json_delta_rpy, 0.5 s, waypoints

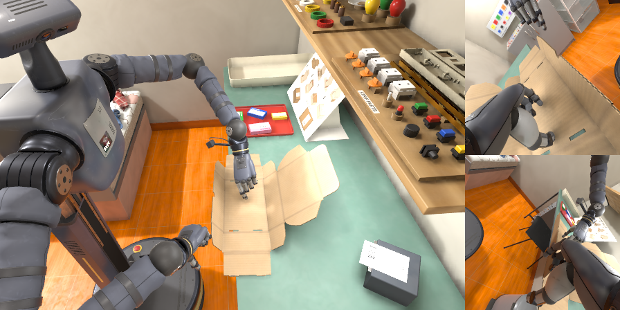R 344 -202 904, 27 6 -96, 8 99 8, 53, tips 15 0 125, 15 93 125, 6 43 74, -10 40 66, -22 39 60. L 501 49 867, 19 -1 -98, 6 100 0, 38, tips 13 -10 124, 14 -82 125, 6 -44 73, -10 -41 65, -22 -39 59. Base. Camera 449 -629 1664, 2 74 -68, 100 -6 -4

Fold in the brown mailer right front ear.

{"right": {"position": {"x": 48.4, "y": -5.4, "z": -10.5}, "rotation": {"roll": 0.1, "pitch": 0.8, "yaw": 1.3}, "thumb": {"thumb_x": -0.3, "thumb_y": 0.7, "thumb_z": -0.2}, "index": {"index_x": 0.0, "index_y": 0.4, "index_z": 0.1}, "middle": {"middle_x": -0.1, "middle_y": 0.1, "middle_z": 0.5}, "ring": {"ring_x": 0.0, "ring_y": -0.4, "ring_z": -0.1}, "little": {"little_x": 0.6, "little_y": 0.0, "little_z": 0.0}}, "left": {"position": {"x": -2.7, "y": 3.2, "z": -16.2}, "rotation": {"roll": 0.3, "pitch": 1.1, "yaw": -0.4}, "grip": 0.37, "thumb": {"thumb_x": 2.2, "thumb_y": -2.3, "thumb_z": 1.1}, "index": {"index_x": 1.8, "index_y": 0.8, "index_z": 0.5}, "middle": {"middle_x": 0.0, "middle_y": 0.0, "middle_z": 0.1}, "ring": {"ring_x": 0.0, "ring_y": 0.0, "ring_z": -0.4}, "little": {"little_x": 0.3, "little_y": 0.0, "little_z": -0.4}}, "base": {"forward": -0.1, "left": 0.0, "turn_left": 0.0}}
